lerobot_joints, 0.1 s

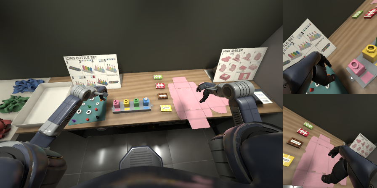R joints 97 50 -77 116 43 -81 19, 410 -401 217, 0 0 -100, 97 -26 0, 68, tips 15 5 125, 24 88 125, 6 89 125, -10 41 66, -21 39 60. L joints 68 48 -88 100 37 -62 19, 507 233 126, 0 -1 -100, -98 19 0, 14, tips 15 -27 124, 15 -68 126, 7 -43 74, -10 -41 66, -21 -39 59. Torso joints 720. Base. Camera 105 -6 711, 57 -4 -82, -7 -100 0
{"right_j1.pos": 97.1, "right_j2.pos": 49.5, "right_j3.pos": -77.1, "right_j4.pos": 116.2, "right_j5.pos": 42.9, "right_j6.pos": -81.0, "right_j7.pos": 19.1, "right_grip.pos": 71, "right_thumb_x.pos": 14.7, "right_thumb_y.pos": 5.3, "right_thumb_z.pos": 124.6, "right_index_x.pos": 23.7, "right_index_y.pos": 88.1, "right_index_z.pos": 125.0, "right_middle_x.pos": 6.2, "right_middle_y.pos": 88.7, "right_middle_z.pos": 125.1, "right_ring_x.pos": -10.4, "right_ring_y.pos": 40.6, "right_ring_z.pos": 65.8, "right_little_x.pos": -21.2, "right_little_y.pos": 38.7, "right_little_z.pos": 60.0, "left_j1.pos": 68.3, "left_j2.pos": 47.6, "left_j3.pos": -88.4, "left_j4.pos": 100.1, "left_j5.pos": 36.9, "left_j6.pos": -62.4, "left_j7.pos": 19.1, "left_grip.pos": 14, "left_thumb_x.pos": 15.0, "left_thumb_y.pos": -26.6, "left_thumb_z.pos": 124.4, "left_index_x.pos": 14.9, "left_index_y.pos": -67.5, "left_index_z.pos": 125.5, "left_middle_x.pos": 6.5, "left_middle_y.pos": -43.3, "left_middle_z.pos": 73.6, "left_ring_x.pos": -9.7, "left_ring_y.pos": -40.5, "left_ring_z.pos": 65.7, "left_little_x.pos": -21.5, "left_little_y.pos": -39.2, "left_little_z.pos": 59.3, "t1.pos": 720.2, "forward.pos": 0.0, "left.pos": 0.0, "turn_left.pos": 0.0}

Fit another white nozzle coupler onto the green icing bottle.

{"right_j1.pos": 97.1, "right_j2.pos": 49.5, "right_j3.pos": -77.2, "right_j4.pos": 116.2, "right_j5.pos": 42.8, "right_j6.pos": -80.9, "right_j7.pos": 19.1, "right_grip.pos": 71, "right_thumb_x.pos": 14.8, "right_thumb_y.pos": 5.7, "right_thumb_z.pos": 124.5, "right_index_x.pos": 23.8, "right_index_y.pos": 88.6, "right_index_z.pos": 125.0, "right_middle_x.pos": 6.3, "right_middle_y.pos": 88.6, "right_middle_z.pos": 125.1, "right_ring_x.pos": -10.4, "right_ring_y.pos": 40.6, "right_ring_z.pos": 65.9, "right_little_x.pos": -20.9, "right_little_y.pos": 38.7, "right_little_z.pos": 60.1, "left_j1.pos": 73.3, "left_j2.pos": 48.4, "left_j3.pos": -89.2, "left_j4.pos": 94.4, "left_j5.pos": 42.4, "left_j6.pos": -56.7, "left_j7.pos": 10.6, "left_grip.pos": 15, "left_thumb_x.pos": 15.1, "left_thumb_y.pos": -26.7, "left_thumb_z.pos": 124.4, "left_index_x.pos": 14.6, "left_index_y.pos": -67.2, "left_index_z.pos": 125.4, "left_middle_x.pos": 6.5, "left_middle_y.pos": -43.4, "left_middle_z.pos": 73.8, "left_ring_x.pos": -9.8, "left_ring_y.pos": -40.6, "left_ring_z.pos": 65.2, "left_little_x.pos": -21.1, "left_little_y.pos": -39.1, "left_little_z.pos": 58.9, "t1.pos": 720.7, "forward.pos": 0.0, "left.pos": 0.2, "turn_left.pos": 0.0}
